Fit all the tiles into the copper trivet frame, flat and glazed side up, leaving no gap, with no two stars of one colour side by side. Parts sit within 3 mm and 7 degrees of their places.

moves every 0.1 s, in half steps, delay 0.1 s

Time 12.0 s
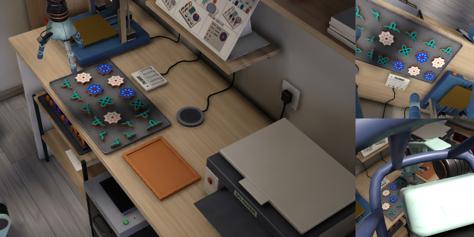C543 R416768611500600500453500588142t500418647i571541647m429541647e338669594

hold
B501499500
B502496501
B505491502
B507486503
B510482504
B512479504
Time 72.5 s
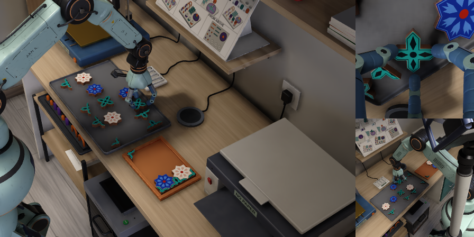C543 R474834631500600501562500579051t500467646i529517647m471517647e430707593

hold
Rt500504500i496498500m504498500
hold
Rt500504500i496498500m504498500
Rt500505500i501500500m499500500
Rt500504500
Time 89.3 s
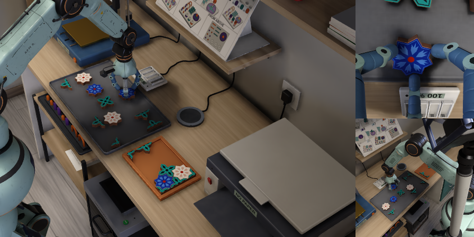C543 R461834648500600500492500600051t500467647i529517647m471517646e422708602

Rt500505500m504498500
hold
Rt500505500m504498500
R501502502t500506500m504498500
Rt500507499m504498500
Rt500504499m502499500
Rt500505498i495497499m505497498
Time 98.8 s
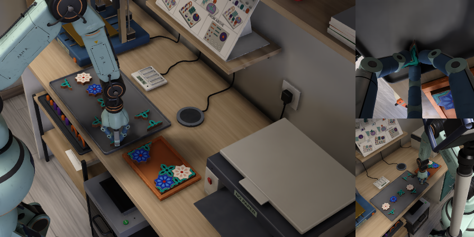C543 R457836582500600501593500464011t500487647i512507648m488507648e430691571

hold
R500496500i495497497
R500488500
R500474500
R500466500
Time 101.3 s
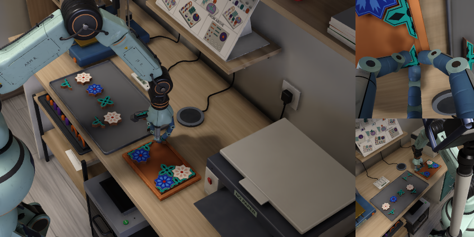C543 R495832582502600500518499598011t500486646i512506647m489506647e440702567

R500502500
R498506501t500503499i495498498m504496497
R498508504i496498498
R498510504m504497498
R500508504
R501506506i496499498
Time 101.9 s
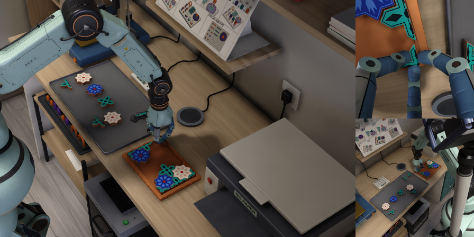C543 R494834582501600500519499598011t500486647i512506647m488506647e441704567

R501504506
Ri497498499
R501502502
R501502502
hold
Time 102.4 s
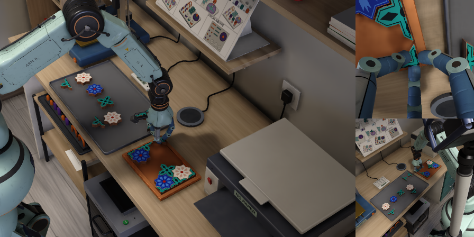C543 R495835583502600500519499598011t500486647i512506647m488506647e441704568

hold
Rt500502499i498500499m502499499
R501500502t500501500i500501500m500501500
Rt500498500i502501500m498501500
R500496500t500496500i504502500m496502500
R500484500
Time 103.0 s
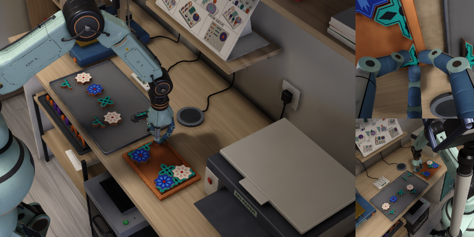C543 R495834584502600500519499598015t500484647i514507647m487507647e441704568

R497470502498498501500t500499500i501501500m498501500
R481466511498494501500t500489500i510506500m490506500
R464470525500488500500t500484500i514509500m486509500
R433480543500478500500
R408488561500470500500
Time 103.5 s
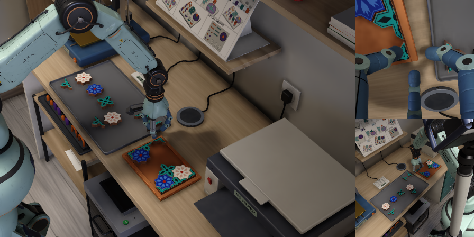C543 R486827589502600500509500600046t500468647i526515647m474515647e434696570

R391494571499466503500
R384498575499464503500
R389504572501464502500
R399508564501468502500
R423516550499476503500
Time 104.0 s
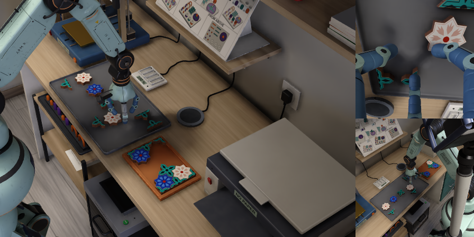C543 R457827608501600500477500597052t500466647i529517647m471517647e421689582

R448522534501484502500
R475516517501492502500
hold
R500500500501500502500
hold
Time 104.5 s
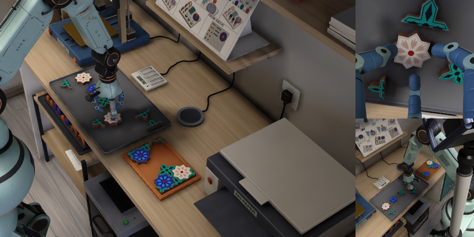C543 R449830612500600500469500595052t500466647i529517647m471517647e419690585

hold
R500514500
R502524499
R502522499
R500514500
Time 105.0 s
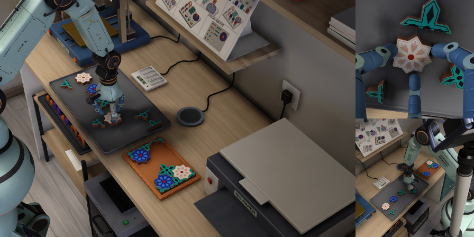C543 R450834612500600500470500595052t500466647i529517647m471517647e421693587

hold
R500502500
hold
Rt500506500i495497500m505497500
hold
Rt500506500i499500500m505497500
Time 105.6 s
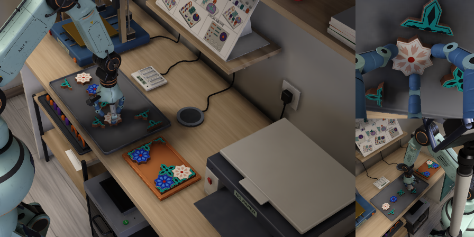C543 R450834612500600500470500595048t500468647i528516647m473516647e421693587

Rt500507499m500500499
Rt500503499i498498499m503499499
Rt500506498i493495498m507496498
Rt500507497i491494497m509494497
R498498501
R500492500
R500476500
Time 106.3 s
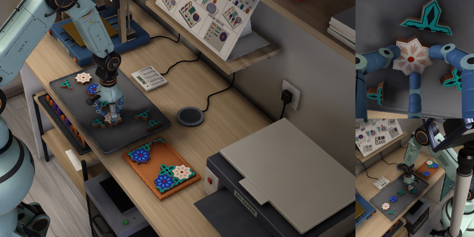C543 R450833612500600500470500595044t500470647i526515647m474515647e421692587

R500466500
R500474500
hold
hold
hold
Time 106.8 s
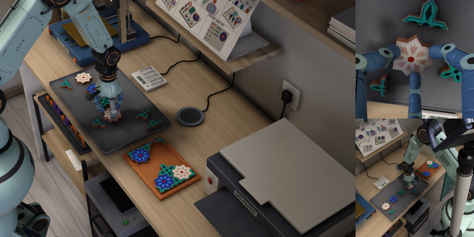C543 R450829612500600500470500595044t500470647i526515647m474515647e419689585

R513488487500506500500
R530478472500514500500
R552478452500526500500
R573484432500536500500
R586492419500542500500
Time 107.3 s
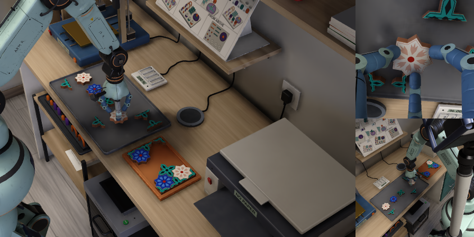C543 R460824602500600501487499599044t500470647i526515647m474515647e422688578

R589498412499544498500
R592500413499546498500
R592500413499546498500
R586506419499542498500
R579512426499538498500
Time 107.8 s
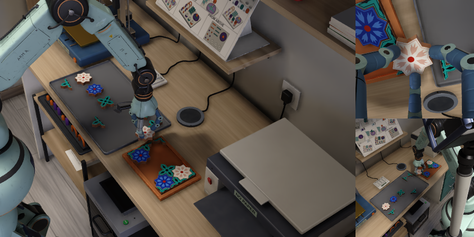C543 R486825579500600501529499596044t500470647i526515647m474515647e434693565

R559518443499530498500
R536520464499520498500
R518514484
hold
R500500500
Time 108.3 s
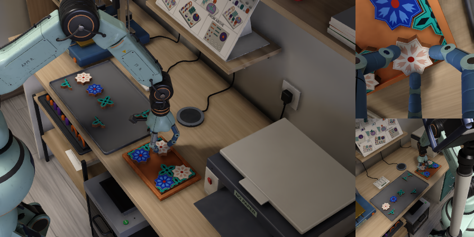C543 R495828570501600500544499590044t500470647i526515647m474515647e440699561

hold
R500502500
R500508500
R498516501
R498518504
R498514508
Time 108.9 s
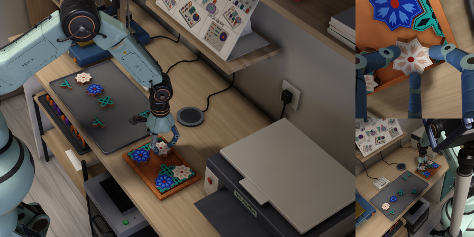C543 R495831570501600500544499590044t500470647i526515647m474515647e441701561

R496506512
R492502514
R491500515
R492500514
R495500510
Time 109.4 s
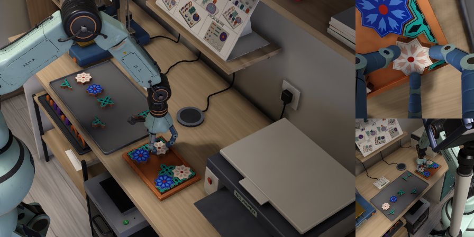C543 R493832574501600500544499590044t500470647i526515647m474515647e440701563

R497502507
R498504504
R498504501
R500504500
hold
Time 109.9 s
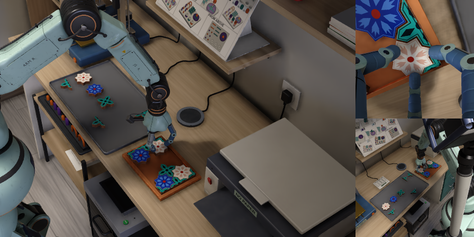C543 R493833575501600500544499590044t500470647i526515646m474515647e440701564

hold
hold
R500502500t500507498i494496498m508496497
Rt500503499i498499499m503498498
R500500500t500498499i502501500m498501499
R500498500t500496500i504502501m496502500
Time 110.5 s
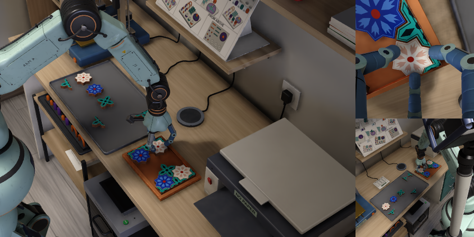C543 R493833575501600500544499590045t500469647i526515646m474515647e440701564

R500490500t500496500i505503501
R498482501t500498500i502501500m498501500
R488478515500496500500
R473478533500490500500t500501500
R453482557500482500500
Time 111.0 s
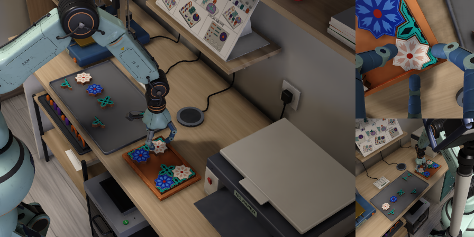C543 R491829577501600500542499591052t500466646i529517646m471517646e437697565

R435486577500476500500
R424490594499470503500
R418496599499468503500
R414500602501468502500
R414500602501468502500
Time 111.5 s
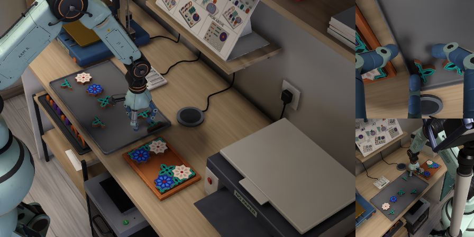C543 R471826600501600500518500598051t500467646i529517646m471517646e426692578

R416500601500468500500
R417502598500468500500
R422506595501470502500
R428512586501472502500
R447516563501480502500
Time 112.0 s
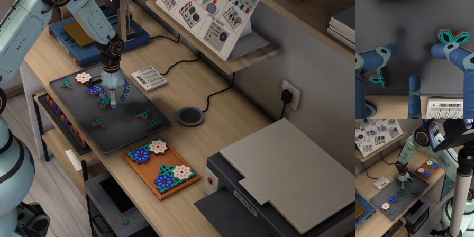C543 R448827627501600499488501599051t500467646i529517646m471517646e415692593

R465518542501488502500
R482512520501494502500
R495504508
hold
hold
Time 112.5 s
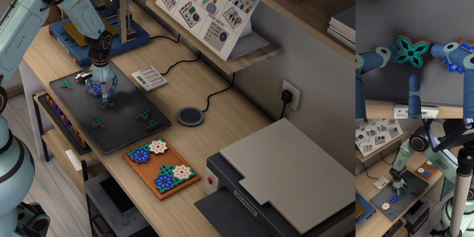C543 R441830635500600500480500598051t500467646i529517646m471517646e413694597

hold
hold
R501512497
R502524499
R500524500
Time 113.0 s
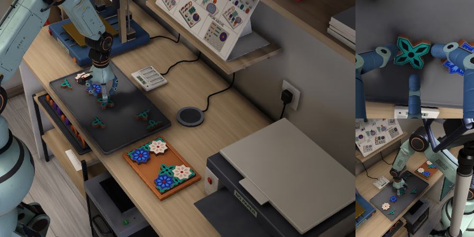C543 R441833634500600500480500598051t500467646i529517646m471517646e414696598

R500516500
hold
hold
Rt500504500i496498500m504498500
hold
Rt500504500
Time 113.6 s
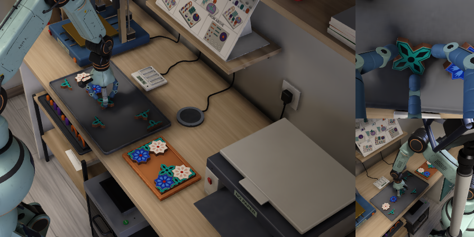C543 R441834634500600500480500598048t500468646i528516647m472516646e415697598

Rt500505500i496497500m499500500
Rt500505500i496497500
Rt500499500i496497500
Ri495496500
Rt500500499
Rt500501500i499498499
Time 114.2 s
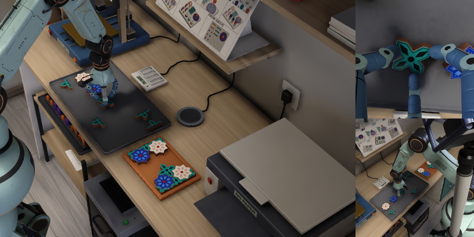C543 R441834635500600500480500598046t500469647i525515647m472516646e415697598

Rt500505499i495496498m505498499
Rt500507498i492495497m507496498
R500500500
R500492500
R500476500
R500466500
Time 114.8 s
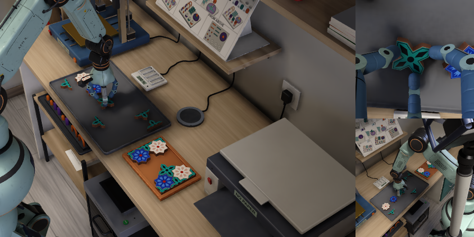C543 R441833634500600500480500598044t500470647i525516647m474515646e414695597

R501474502
hold
hold
hold
R511490484500504500500
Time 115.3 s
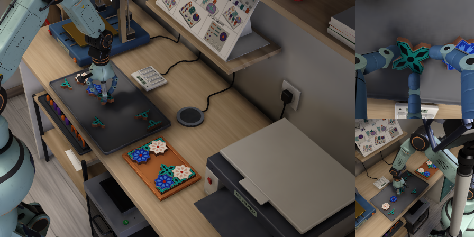C543 R441829635500600500480500598044t500470647i525516647m474515646e413693596

R523480465500508500500
R539480441500514500500
R551484419500520500500
R560490407501524502500
R566494401500524500500
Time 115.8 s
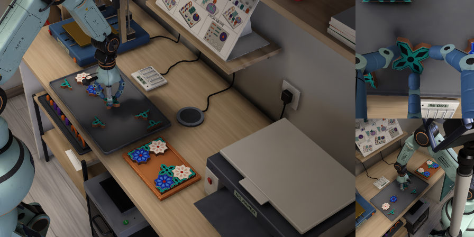C543 R451825620500600500492500600044t500470647i525516647m474515646e418689585

R568498397500526500500
R569500394500526500500
R568500397499526498500
R568500397497526499500
R567502395498526501500
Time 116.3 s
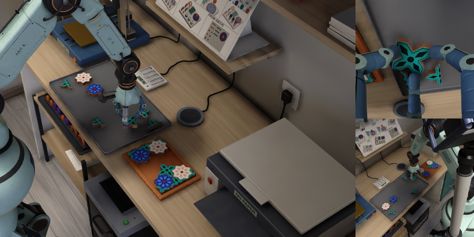C543 R471824592500600501517499599044t500470647i525516647m474515646e428689570

R567504398500526500500
R564506405499524498500
R559512412499522498500
R545516435499516498500
R529518456499512498500
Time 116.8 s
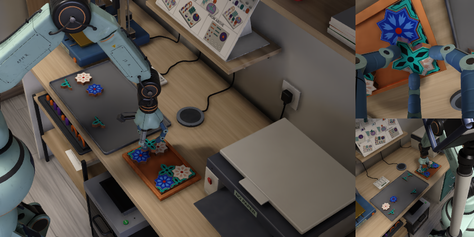C543 R488826566499600502538499592044t500470647i525516647m473515646e437695558

R514510480
hold
hold
R498500501
hold
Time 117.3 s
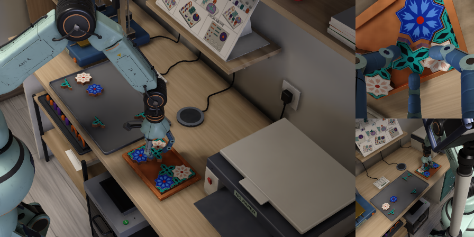C543 R491828562500600501541499591044t500470647i525516647m473515646e438696556

R500504500
R500508500
R498510501
R498508501
R500510500
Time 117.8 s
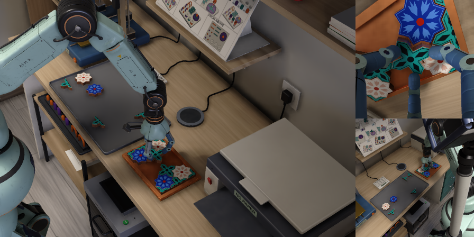C543 R490830563500600501541499591044t500470647i525516647m473515646e439697557

R500512500
R498510501
R498508504
R498506501
R500506500
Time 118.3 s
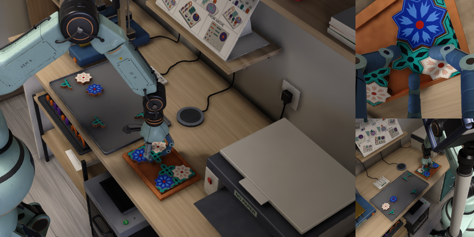C543 R490832563500600501541499591044t500470647i525516647m473514646e440699557

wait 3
Rt500504499i495496498m504499499
R500500500t500499500i500499499m500501500
R500498500t500496500i504501500m497502501
R500490500i505502500m497503501
R497484502498498501500t500496500m497503500
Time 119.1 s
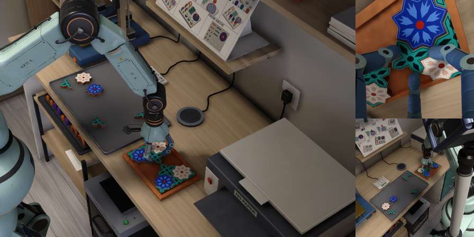C543 R490832563500600501541499591048t500468647i527515647m472515647e440698557

R489482516500494500500
R479482534500490500500t500499500
R463482558500480500500m499500500
R448486579500472500500
R438490594500468500500
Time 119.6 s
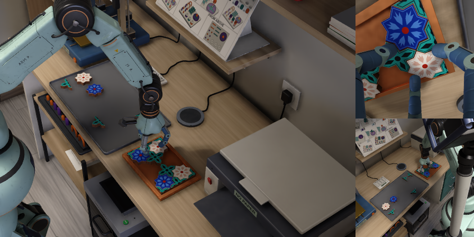C543 R484827572500600501530499595054t500465647i530517647m470518646e434693563

R435492601500466500500
R432496603500464500500
R432498603501464502500
R430500604501462502500
R433500602500464500500
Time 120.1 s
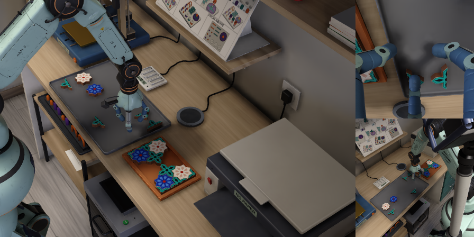C543 R465826600500600500497500600054t500465647i530517647m470517646e424690578

R433500602500464500500
R433500605501464502500
R433500605501464502500
R433500602501464502500
R431502601501466502500
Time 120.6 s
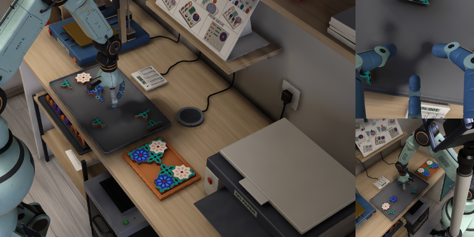C543 R446826628500600500463500593054t500465647i530517647m470517646e414691593

R432502603503466501500
R433504602503464501500
R434506603500464500500
R437508597500466500500
R441512588501468502500
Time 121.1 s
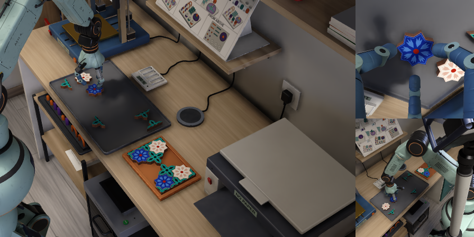C543 R427827656501600499435501576054t500465647i530517647m470517646e403698607

R456514567503476501500
R471514544503486501500
R485510521501494502500
R497504507500498500500
hold
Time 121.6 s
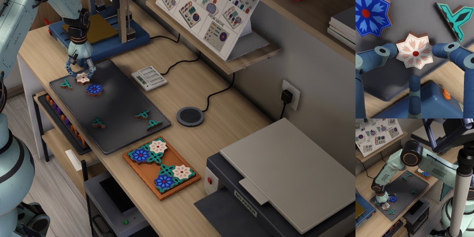C543 R417830669500600500424500565054t500465647i530517647m470517646e399703613

hold
R499512498
R499522498
R500522500
R501514502
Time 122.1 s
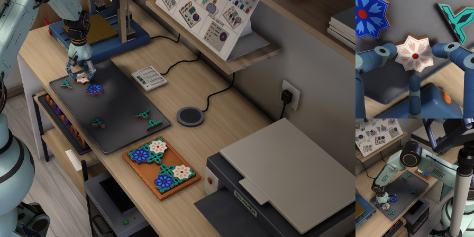C543 R417833669500600500424500565054t500465647i530517647m470517646e400705615

hold
hold
Rt500505500i495497500m504498500
hold
Rt500505500i495497500m504498500
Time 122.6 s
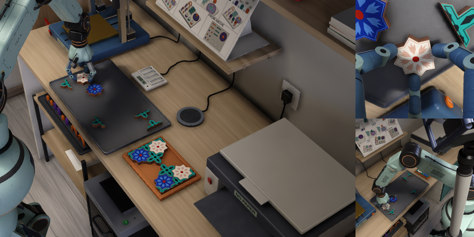C543 R418834669500600500424500565049t500468647i528516647m472516646e400706615

Rt500505500i494497499m504498500
Rt500505500m500500501
R500504500t500503499i495497498m504498499
Rt500506498i491495497m508496497
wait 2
R500498500
R500492500
R500476500
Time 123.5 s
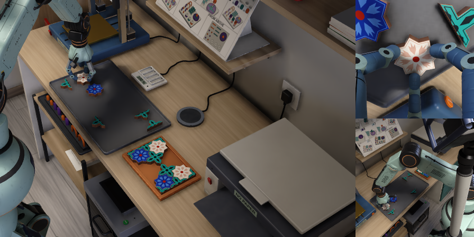C543 R418834669500600500424500565045t500471647i528515647m473515647e400705614

R500464500
R501474502
R500492500
hold
hold
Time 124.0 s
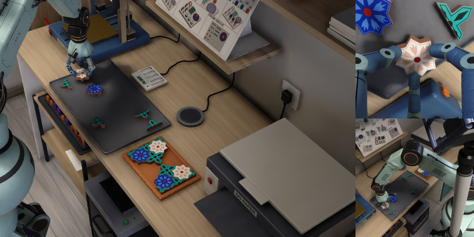C543 R418829669500600500424500565044t500472646i528514647m473515647e399702613

R508492483501504502500
R521484461501508502500
R537482430500516500500
R549484407500522500500
R555488391500526500500
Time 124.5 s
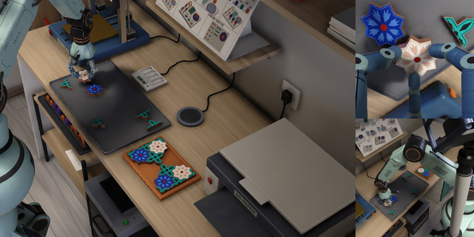C543 R424826658500600501430499571044t500472646i528514647m473515647e403695605

R559492382500528500500
R562494380497530499500
R563496377497530499500
R562498380500530500500
R561500381500528500500
